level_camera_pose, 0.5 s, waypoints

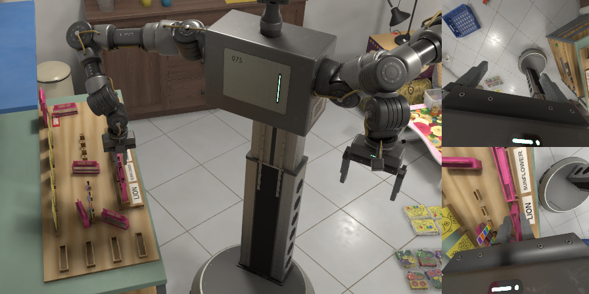R -335 1285 1514, -3 100 3, 96 2 27, 20. L 364 867 948, 0 100 0, -87 0 49, 110. Base. Camera 1439, 1 62 78, 100 -2 0
R416821628497600503596502527020 L591717487500600500413500549110 B500500500

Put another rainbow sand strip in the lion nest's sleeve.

R394824607500600500596500526020
